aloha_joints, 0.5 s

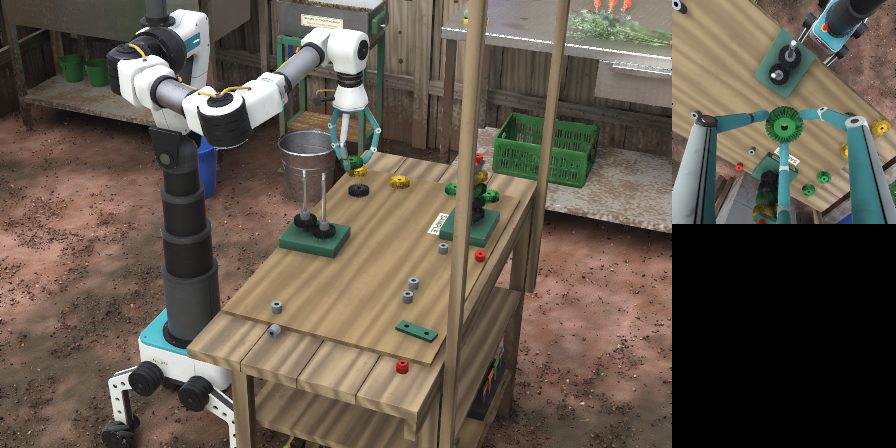R joints 90 31 -79 113 93 -100 -15, 524 -42 229, 2 0 -100, -12 99 0, 52, tips 0 -32 198, 28 17 199, -29 17 199. Torso joints 418. Base. Camera 1331 -1991 1290, -34 79 -51, 92 40 0
[1.579, 0.535, -1.373, 1.964, 1.623, -1.753, -0.257, 0.30, 0.000, -0.032, 0.198, 0.028, 0.017, 0.199, -0.029, 0.017, 0.199, 0.418, 0.000, 0.000, 0.000]

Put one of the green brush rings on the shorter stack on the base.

[1.568, 0.707, -1.341, 2.167, 1.680, -1.766, -0.146, 0.21, 0.000, -0.014, 0.194, 0.002, 0.001, 0.191, -0.003, 0.003, 0.191, 0.419, 0.000, 0.000, 0.000]
